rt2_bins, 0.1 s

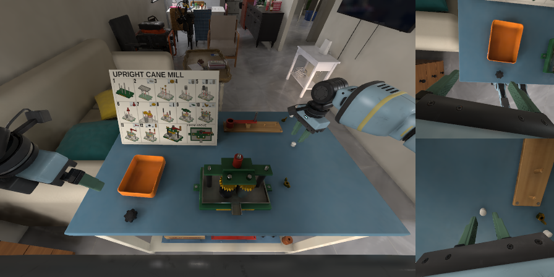R 606 -376 57, 1 1 -100, 97 25 1, 34. L 342 311 185, 16 -2 -99, -18 -98 -1, 110. Base. Head 0 48. Camera 184 0 509, 67 0 -74, 0 -100 0

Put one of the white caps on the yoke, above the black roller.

0 126 128 124 128 128 128 177 128 128 128 128 128 128 0 128 128 128 128 128
